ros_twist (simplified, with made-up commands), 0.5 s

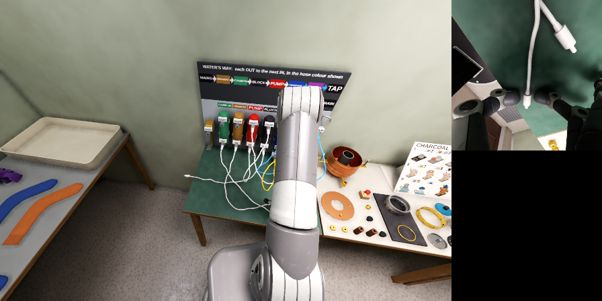R 326 -199 783, -4 -19 -98, 75 -66 9, 22, tips 0 -23 155, 30 125 157, 0 22 160, -30 124 157. Base. Head -8 48. Camera 17 146 1712, 66 -9 -74, -14 -99 0

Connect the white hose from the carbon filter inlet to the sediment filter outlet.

twist: {linear: {x: 0.000, y: 0.000, z: 0.000}, angular: {x: 0.00, y: 0.00, z: 0.00}}
gripper: {position: 0.012}
thumb: {thumb_x: 0.000, thumb_y: 0.013, thumb_z: -0.004}
index: {index_x: 0.000, index_y: 0.000, index_z: 0.000}
middle: {middle_x: 0.000, middle_y: -0.016, middle_z: 0.000}
ring: {ring_x: 0.000, ring_y: 0.000, ring_z: 0.000}
cmd_vel: {linear: {x: 0.000, y: 0.000}, angular: {z: 0.000}}
head: {pan: 0.00, tilt: 0.00}
